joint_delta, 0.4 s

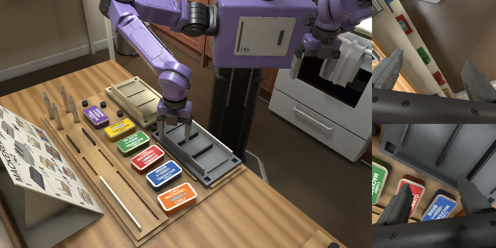R joints 141 64 31 116 -51 -85 76, 448 -321 97, 0 0 -100, 21 98 0, 72. L joints 142 40 69 123 100 100 -138, 345 97 258, 0 0 -100, 0 100 0, 94. Torso joints 750. Base. Camera 1132 -341 757, -74 6 -67, 4 100 4

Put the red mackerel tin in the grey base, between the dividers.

R471494445360507545662500 L501500500499500502498500 T499 B500500500
